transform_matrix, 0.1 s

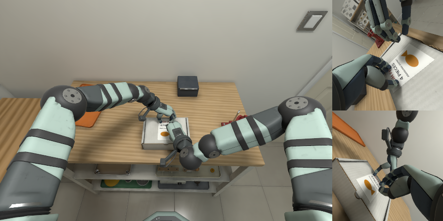R 468 -18 124, 44 11 -89, 85 27 45, 15, tips 13 25 104, 18 53 105, 3 53 105, -11 53 102. L 556 1 78, -1 0 -100, -3 100 0, 35, tips 13 -15 105, 17 -63 105, 3 -63 105, -11 -63 102. Base. Head 0 52. Camera 129 -1 702, 62 0 -78, 0 -100 0
right matrix: -0.289 0.849 0.442 0.468 0.957 0.269 0.107 -0.018 -0.028 0.454 -0.890 0.124; gripper: 0.015; thumb: 0.013 0.025 0.104; index: 0.018 0.053 0.105; middle: 0.003 0.053 0.105; ring: -0.011 0.053 0.102
left matrix: -1.000 -0.028 -0.006 0.556 -0.028 1.000 -0.003 0.001 0.006 -0.002 -1.000 0.078; gripper: 0.035; thumb: 0.013 -0.015 0.105; index: 0.017 -0.063 0.105; middle: 0.003 -0.063 0.105; ring: -0.011 -0.063 0.102
base: 0.000 0.000 0.000
head: 0.001 0.900

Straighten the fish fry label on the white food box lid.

right matrix: -0.441 0.817 0.371 0.469 0.897 0.412 0.158 -0.031 -0.024 0.402 -0.915 0.124; index: 0.018 0.052 0.105; middle: 0.003 0.052 0.105; ring: -0.011 0.054 0.102
left matrix: -1.000 -0.027 -0.013 0.555 -0.027 1.000 0.002 0.002 0.013 0.002 -1.000 0.071; gripper: 0.038; thumb: 0.013 -0.016 0.105; index: 0.018 -0.064 0.105; middle: 0.003 -0.070 0.108; ring: -0.010 -0.063 0.102
